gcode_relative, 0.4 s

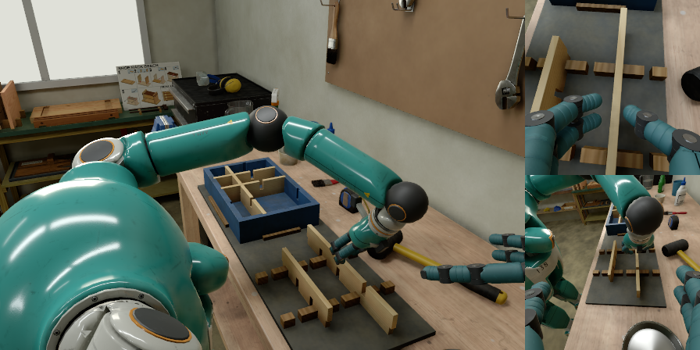R 461 -242 305, -17 87 -46, 99 13 -11, 126, tips 0 -75 146, 12 74 147, -12 74 147. L 490 64 102, -6 57 -82, 100 4 -4, 22, tips 0 20 145, 12 -19 146, -12 -19 146. Base. Camera 45 -535 637, 34 84 -43, 92 -38 -1

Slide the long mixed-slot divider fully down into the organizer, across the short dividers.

T2 G91 G1 X0.7 Y-4.4 Z-2.0 A0.5 B0.2 C-0.9 S21.5
